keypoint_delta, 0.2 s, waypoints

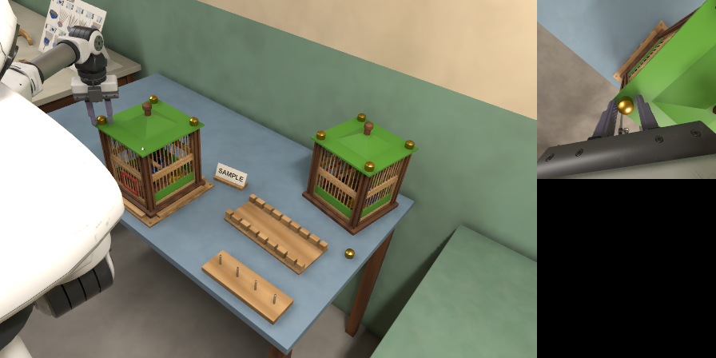R -422 640 1024, -1 100 1, 96 0 27, 33. Base. Camera 889, 4 63 78, 100 -7 0

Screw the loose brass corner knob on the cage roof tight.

R499500500514500476486500523
